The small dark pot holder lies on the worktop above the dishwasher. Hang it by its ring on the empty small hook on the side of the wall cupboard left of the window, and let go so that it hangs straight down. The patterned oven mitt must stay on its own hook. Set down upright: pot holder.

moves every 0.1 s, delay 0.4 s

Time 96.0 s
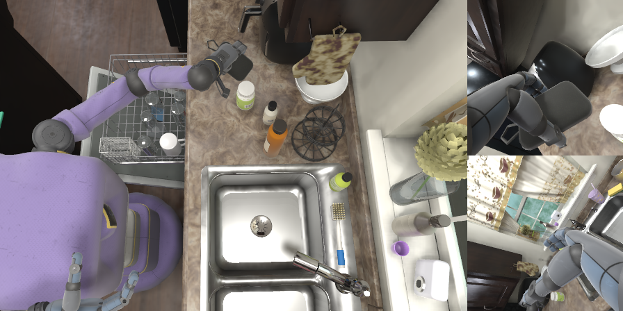C573 R443654243542488590586537465083t517489604i526592607m507592607e427698162 L500735399509589544437540433076t517508605i526417607m507417607e420745386

L498499499500500500500
hold
hold
R498498499 L499497500
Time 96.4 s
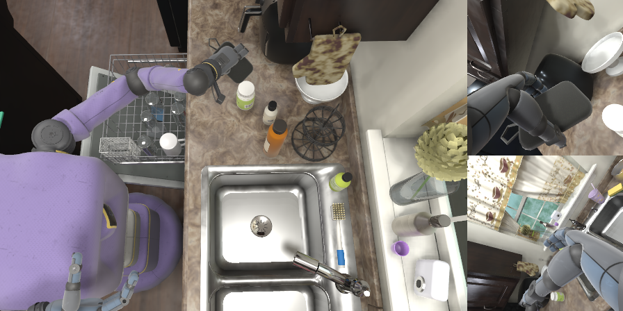C573 R443654243542488590586537465083t517489604i526592607m507592607e427698162 L500730395510585551429542443076t517508605i526417607m507417607e421743386

R497493499e499496500 L499492500e503499494
R496485499e498488500 L498484499e505497488
R496478499e496482500 L497476499e506493484
R498475499e496481500 L497473499e507490482
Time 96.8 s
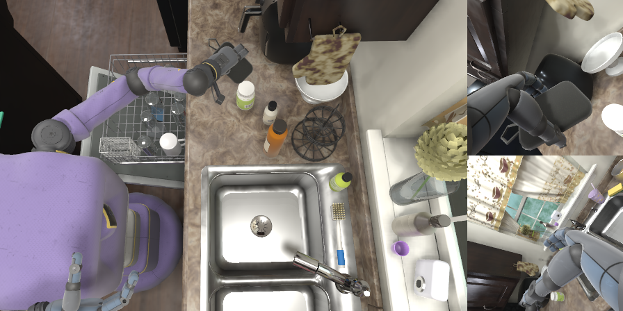C573 R443654243542488590586537465083t517489604i526592607m507592607e427698162 L500730394510585551429542443076t517508605i526417607m507417607e421743386

R500475499e497481501 L499475499t499480503e507489482
R501478500e498483500 L500479499e506489483
R501485500e498486498 L500485499e504492484
R500493499 L500493500e504499486
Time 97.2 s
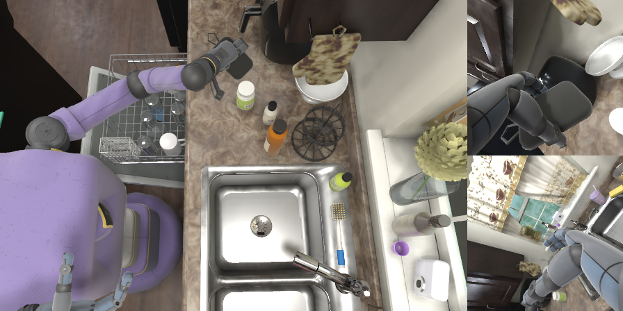C573 R442648243542488590586537465083t517489604i526592607m507592607e425692162 L500723395511585551429542443076t517508605i526417607m507417607e423741382

Le503503491
L500500499
R499498500
hold
